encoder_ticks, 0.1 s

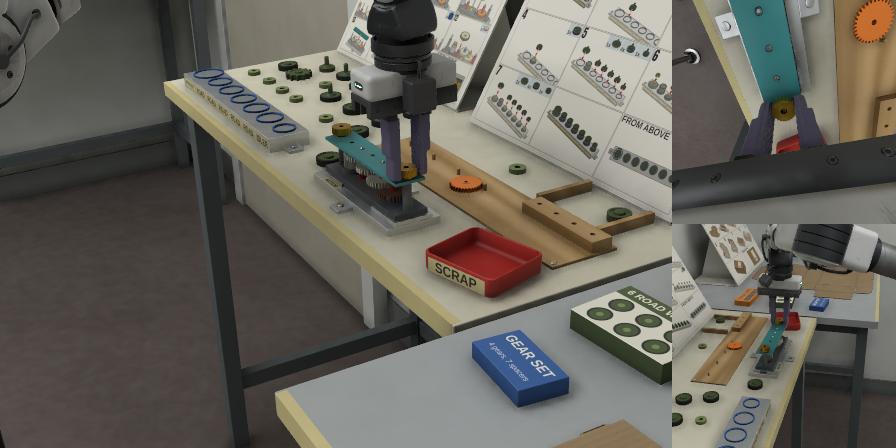R joints -51 111 97 110 72 77 -162, 708 -29 77, 0 0 -100, 96 28 0, 23. Torso joints 567. Camera 479 -1052 508, 13 89 -43, 98 -17 -6
1464,3310,3152,3298,2870,2919,210,23,567

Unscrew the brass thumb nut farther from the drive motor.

1464,3309,3151,3298,2870,2920,215,34,567
